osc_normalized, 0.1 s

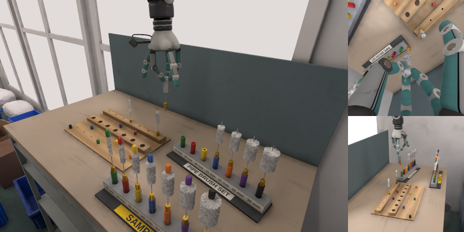R 669 121 298, 1 -11 -99, 100 10 0, 11, tips 0 -13 146, 90 -29 145, 8 11 147, -8 11 146, -89 -29 146. Base. Camera 288 -454 517, 52 71 -47, 81 -58 2

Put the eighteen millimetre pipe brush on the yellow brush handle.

[0.032, -0.147, -0.026, 0.000, 0.000, 0.000, 1.00, 0.000, 0.000, 0.000, 0.000, 0.000, 0.000, 0.000, 0.000, 0.000, 0.000, 0.000, 0.000, 0.000, 0.000, 0.000, 0.000, 0.000, 0.000]
